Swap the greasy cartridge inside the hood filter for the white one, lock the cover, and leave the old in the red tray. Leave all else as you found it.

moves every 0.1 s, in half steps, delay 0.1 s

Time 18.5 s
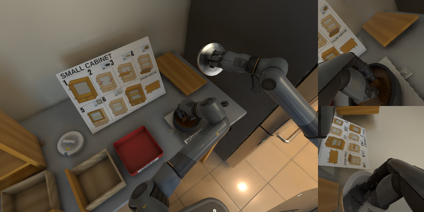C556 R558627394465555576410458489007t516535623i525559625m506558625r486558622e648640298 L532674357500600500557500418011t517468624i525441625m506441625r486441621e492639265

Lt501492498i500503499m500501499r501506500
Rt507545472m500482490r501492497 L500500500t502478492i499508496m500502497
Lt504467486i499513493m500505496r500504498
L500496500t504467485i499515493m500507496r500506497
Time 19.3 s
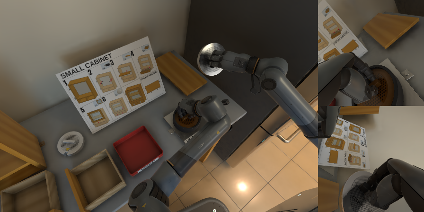C556 R558627395465555576410458489007t516535623i525559625m506558625r487557622e648640298 L532667357500600500557500418006t517465623i524443624m506443624r487444621e492638266

L496434495500502500500
L486432489500504500500e482486510
L456450469500512500500
L427476449500520500500
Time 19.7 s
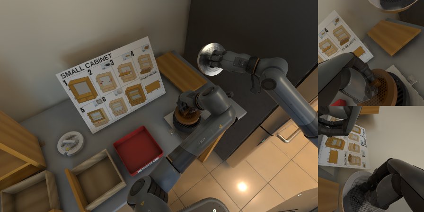C556 R558627395465555576410458489007t516535623i525559625m506558625r487557622e648640298 L530655355500600501555500416006t517465623i524442624m506443624r487445621e487636265

L412492438500524500500
L412498438500524500500
L412500438498524501500e426490406
L412500438498524501500e430480400
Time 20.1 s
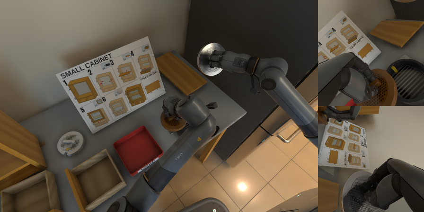C556 R558627394465555576410458489007t516535623i525559625m506558625r487557622e648640298 L508654341500600501537500407006t517465623i524442624m506443624r487445621e470637246

L412500438500524500500e439476396
L414502438500524500500e447470394
L413502440500524500500
L416506443500524500500
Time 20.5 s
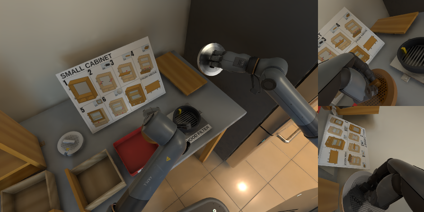C556 R558627394465555576410458489007t516535623i525559625m506558625r487557622e648640298 L492654329501600501521501402006t517465623i524442624m506443624r487445621e459630223

Rt508545472 L430520450500520500500
L448536462500514500500
L470538481
L489532494499502503500
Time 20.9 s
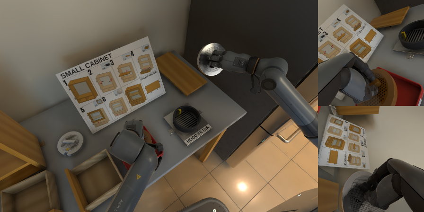C556 R558627394465555576410458489007t517535623i525559625m506558625r487557621e648640298 L478661319501600501508501400006t517465623i524442624m506443624r487445621e456624208

L499518498
L502506499
hold
hold
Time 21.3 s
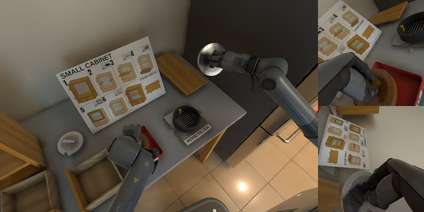C556 R558627395465555576410458489007t517535623i525559625m506558625r487557621e648640298 L477663319500600501507501400006t517465623i524442624m506443624r487445621e457625207

L501514502
L503530503
L504540505
L506544504
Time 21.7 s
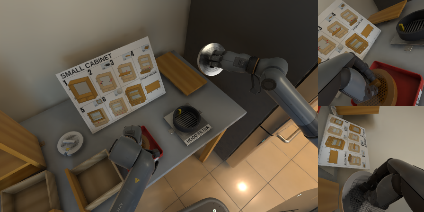C556 R558627395465555576410458489007t517535623i525559625m506558625r487557621e648640298 L478668320500600500507500400006t517465623i524442624m506443624r487445621e458627208

L503536503
L503524501t503471487i499517492m500506498
L500516500
L500512500499500498500t502477491i499513494m500505498r500505498
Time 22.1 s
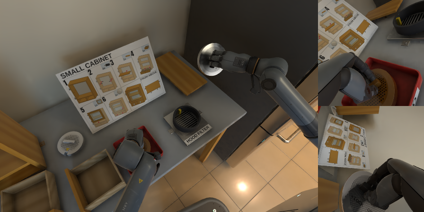C556 R558627394465555576410458489007t517535623i525559625m506558625r487557621e648640298 L478675320500600500507500400006t517465623i524442624m506443624r487445621e460629208

Lt501492498i500505499m500502499r500502499
L500498500t500501500i500499500m500499500r500499500
Lt500501500i500499500m500498500r500498500
Lt500501500i500498500m500498500r500498500
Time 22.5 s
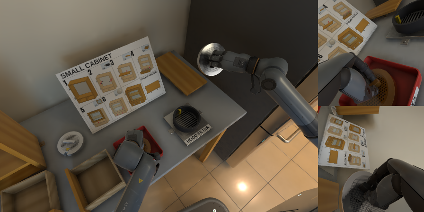C556 R558627394465555576410458489007t517535623i525559625m506558625r487557621e648640298 L478676320501600500507500400009t517467623i525441625m506442624r487444621e460630208

Lt500501500i500498500m500497500r500497500
Lt500504500i500496500m500496500r500496500
hold
Lr500495500
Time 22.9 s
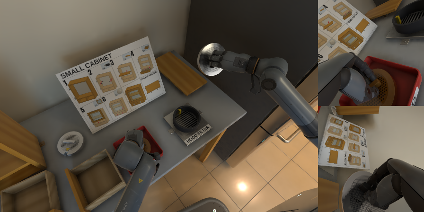C556 R558627394465555576410458489007t517535623i525559625m506558625r487557621e648640298 L478676320501600500507500400016t517470623i525437625m506438624r486440621e460630208

L500488500i500498500m500497500r499494500
L502468499i500498500
L500442500t500503500i500496500m500496500r500495500
L498416501
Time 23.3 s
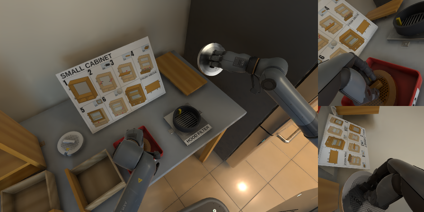C556 R558627394465555576410458489007t517535623i525559625m506558625r487557621e648640298 L479671320501600500507500400020t517471623i525435625m506435624r486434621e458628208

L485410500501500502500t500504500i500497500m500496500r500497500
L457420501499502503500i500498500
L428444505499504503500
L406474509500506504500
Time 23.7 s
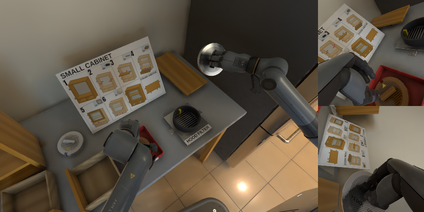C556 R558627394465555576410458489007t517535623i525559625m506558625r487557621e648640298 L472653321499600500506500400027t517475623i525431625m506431624r485431621e453620210

L395490509501506506500
L392496508501506506500
L394496507501506506500
L395496509501506506500
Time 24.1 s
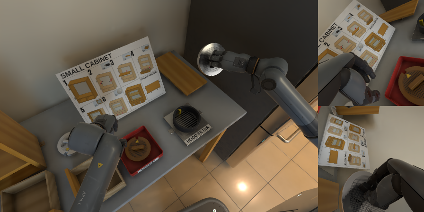C556 R558627394465555576410458489007t517535623i525559625m506558625r487557621e648640298 L449651323495600500502500400028t517476623i526431625m506431624r485431621e449613210

L395496509501506506500
L392496508501506506500
L397498508501504506500
L398498508501504506500
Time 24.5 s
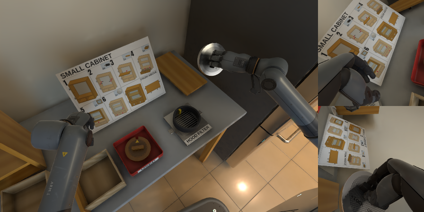C556 R558627394465555576410458489007t517535623i525559625m506558625r487557621e648640298 L425651325491600501497500400028t517476623i526431625m506431624r485431621e447610215

L405504507501506506500
L415514507501506506500
L439522505
L470526502499500503500
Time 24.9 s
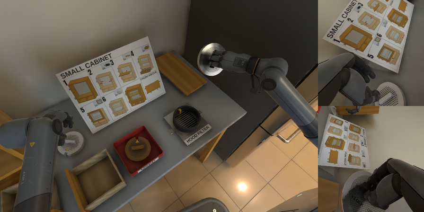C556 R558627394465555576410458489007t517535623i525559625m506558625r487557621e648640298 L405653327487599501493500400028t517476623i526431625m506431624r485431621e446609222

L491522500
L497510499
Rt507544473i497470484r500492496
hold
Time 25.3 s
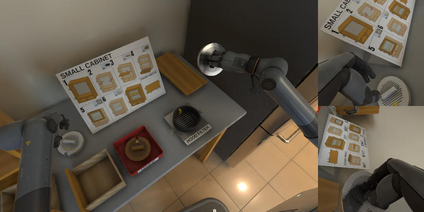C556 R558627394465555576410458489007t517535623i525559625m506558625r487557621e648640298 L403656327487599501493500400028t517476623i526431625m506431624r485431621e446610224

hold
Rr500494497 L502518499
L502538499t500499500m500499500r500501500
L502558499t500495499i500503499m500501500
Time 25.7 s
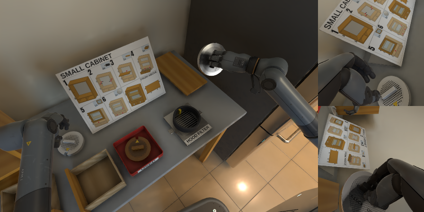C556 R558627394465555576410458489007t518535623i525559625m506558625r487556621e648640298 L403660327487599501493500400028t517475623i526431625m506431624r485431621e447612224

L502568499501498502500t500499500i500501500
L502566499t500494499i500503500
L501554497t500500501i500500501r500502500
L500536500500500500500t500497500i500504500m500504500r500505500
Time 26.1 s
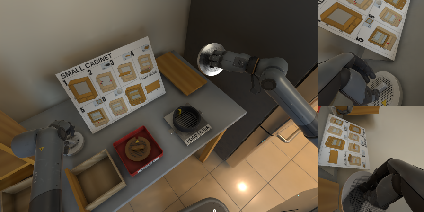C556 R558627394465555576410458489007t518535623i525559625m506558625r487556620e648640298 L403673327486599501494500400023t517472623i525433625m506432624r486432621e449617225

L500522500t500498501i500505500
L500510500t500496500i499506500m500504500r500505500
Li500505500m500504500r500505500
Lt500496500i500505500m500504500r500505500
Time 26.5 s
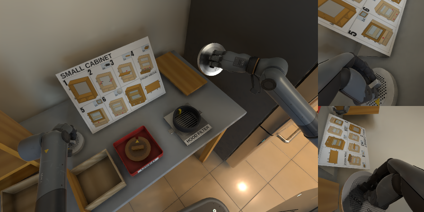C556 R558627394465555576410458489007t518535623i525559625m506558625r487556620e648640298 L403677327486599501494500400016t517469624i525438625m506436624r486437621e450618226

Lt500496500i499506500m500504500r500505500
Lt500496500i499506500m500504500r500505500
Lt500501500i500501500m500504501r500501500
Lm500504500
